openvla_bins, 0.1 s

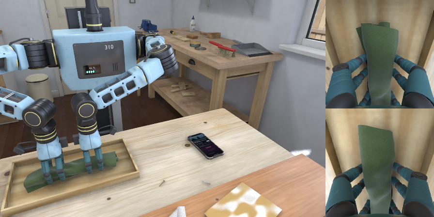R -351 208 739, -1 88 47, -39 -43 81, 50, tips 19 -33 131, 19 33 131, -19 33 131, -19 -33 131. L -241 187 782, -1 88 47, 39 43 -81, 50, tips 18 33 131, 19 -33 131, -19 -33 131, -19 33 131. Base. Camera 561, 1 -88 -47

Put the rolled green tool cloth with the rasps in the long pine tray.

127 126 130 128 128 128 155 128 123 128 128 133 128 128 133 128 128 122 128 127 127 130 128 128 128 153 128 133 128 128 123 128 128 123 128 128 133 128 128 128 128
